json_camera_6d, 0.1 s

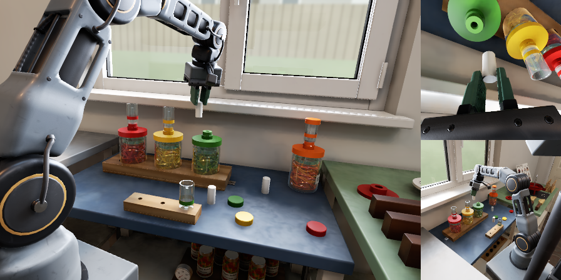R -35 -123 772, -16 86 49, -91 7 -42, 20. Base. Camera 338, 5 -96 -27
{"arm": {"position": [-0.035, -0.123, 0.772], "rotation": [0.389, 0.514, -0.765, -0.907, 0.065, -0.417], "gripper": 0.020}, "base": [0.000, 0.000, 0.000]}

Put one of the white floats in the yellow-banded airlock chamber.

{"arm": {"position": [-0.081, -0.154, 0.765], "rotation": [0.271, 0.520, -0.810, -0.953, 0.030, -0.300], "gripper": 0.015}, "base": [0.000, 0.000, 0.000]}
